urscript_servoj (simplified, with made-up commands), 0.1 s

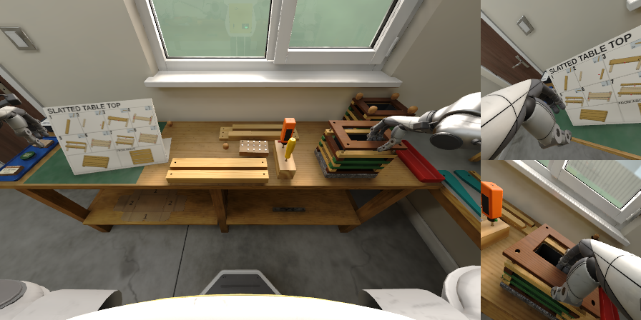R joints 60 104 -78 118 73 -32 42, 573 -512 202, 2 7 -100, 100 4 2, 34, tips 15 27 134, 25 77 135, 7 77 135, -12 76 131. L joints 32 109 -46 107 69 -51 67, 541 671 256, -1 0 -100, -80 -60 1, 44, tips 14 -21 134, 25 -80 135, 6 -81 136, -11 -82 131. Torso joints 677. Base. Head 0 49. Camera 131 0 614, 66 0 -75, 0 -100 0
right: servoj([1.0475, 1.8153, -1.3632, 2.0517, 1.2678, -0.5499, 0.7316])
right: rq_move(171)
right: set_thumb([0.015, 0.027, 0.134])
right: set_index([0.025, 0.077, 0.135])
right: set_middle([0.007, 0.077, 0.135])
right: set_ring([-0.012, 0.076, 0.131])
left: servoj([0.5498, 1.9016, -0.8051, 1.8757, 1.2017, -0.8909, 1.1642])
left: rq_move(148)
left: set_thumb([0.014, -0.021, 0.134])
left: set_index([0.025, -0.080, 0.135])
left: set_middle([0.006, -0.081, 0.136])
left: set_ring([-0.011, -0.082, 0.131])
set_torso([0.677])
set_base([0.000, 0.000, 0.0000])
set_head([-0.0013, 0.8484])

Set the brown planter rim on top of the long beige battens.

right: servoj([1.0306, 1.8069, -1.3693, 2.0480, 1.2376, -0.5312, 0.7510])
right: rq_move(207)
right: set_thumb([0.013, 0.057, 0.124])
right: set_index([0.023, 0.057, 0.130])
right: set_middle([0.006, 0.071, 0.133])
right: set_ring([-0.012, 0.070, 0.130])
left: servoj([0.5495, 1.9023, -0.8053, 1.8761, 1.2016, -0.8900, 1.1647])
left: set_thumb([0.013, -0.021, 0.134])
set_base([0.000, 0.000, -0.0006])
set_head([-0.0040, 0.8484])
